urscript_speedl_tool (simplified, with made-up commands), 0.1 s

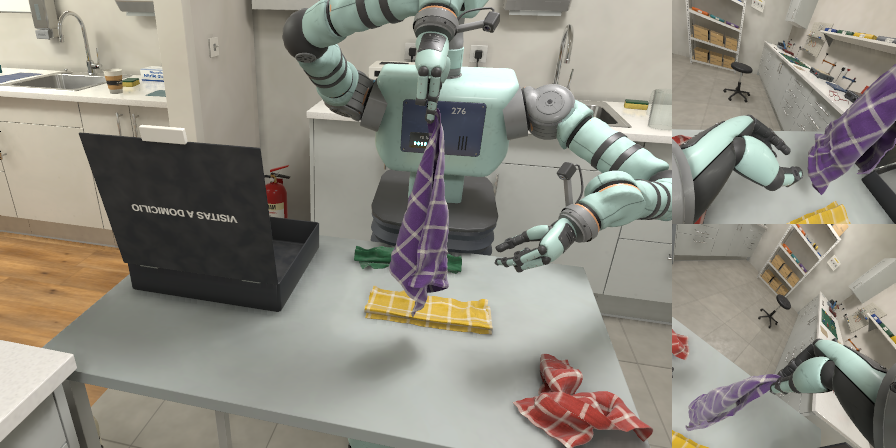R 140 178 753, 0 100 0, -36 0 -93, 0, tips 12 35 106, 15 43 106, 6 37 54. L 276 402 735, -83 45 33, 27 -19 94, 12, tips 13 -22 104, 13 -56 105, 5 -37 62. Base. Camera 598, 0 43 90, 100 -1 0

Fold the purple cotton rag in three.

right: speedl(in_tool([0.002, 0.025, -0.001, -0.02, 0.01, 0.59]), a=5)
right: rq_move(255)
right: set_thumb([0.000, 0.000, 0.000])
right: set_index([0.000, 0.000, 0.000])
right: set_middle([0.000, 0.000, 0.000])
left: speedl(in_tool([0.013, -0.019, -0.002, 0.17, -0.03, 0.18]), a=5)
left: rq_move(217)
left: set_thumb([0.000, 0.000, 0.000])
left: set_index([0.000, 0.000, 0.000])
left: set_middle([0.000, 0.000, 0.000])
set_base([0.000, 0.000, 0.00])
